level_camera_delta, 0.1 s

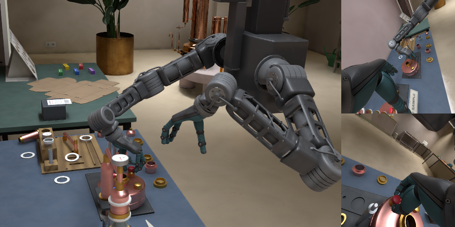R -109 745 1419, 1 100 -1, 100 -1 4, 24, tips 15 27 125, 24 66 126, 6 66 126, -10 40 66. L 71 518 1149, 0 100 0, 82 0 -58, 96, tips 15 12 123, 21 -106 124, 4 -106 125, -13 -107 122. Base. Camera 851, 2 35 94, 100 -5 0

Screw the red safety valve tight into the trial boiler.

R500500500501477501493t500503499i500497499m500497500r500500500 L500500500500500500500
